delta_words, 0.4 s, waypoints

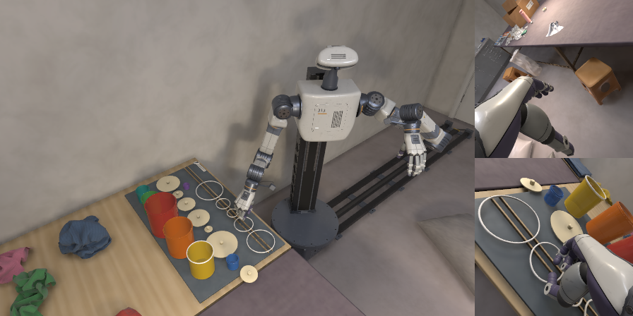R 20 1208 1072, -1 100 0, -54 -1 -84, 6, tips 17 32 107, 18 62 108, 6 43 74, -10 40 66, -21 39 60. L 699 911 1090, 0 100 0, -4 0 100, 96, tips 15 12 123, 21 -106 124, 4 -106 125, -13 -107 122, -28 -104 102. Base. Camera 1253, -1 62 78, 100 2 0

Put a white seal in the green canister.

R right 9 down 27 away 12 tipaway 0 close 1t500500500i500500500m500500499r500500499l500500500 L near 1 B500500500
